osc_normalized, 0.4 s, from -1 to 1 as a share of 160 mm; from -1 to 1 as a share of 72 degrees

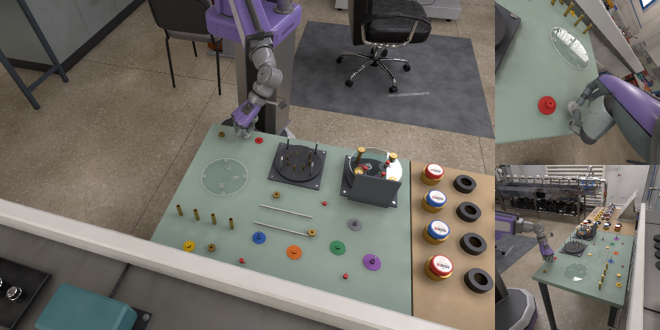R 476 305 11, -3 -13 -99, 97 -25 0, 0, tips 18 36 104, 19 58 104, 6 33 78, -8 29 71, -17 31 62. Base. Camera 1157 788 852, -52 -37 -77, -54 84 -4

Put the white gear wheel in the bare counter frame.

[0.107, 0.249, 0.478, -0.001, 0.001, 0.186, 1.00, 0.000, 0.000, 0.000, 0.000, 0.000, 0.000, 0.000, 0.007, 0.002, 0.000, 0.000, 0.000, 0.001, 0.004, 0.006, 0.000, 0.000, 0.000]
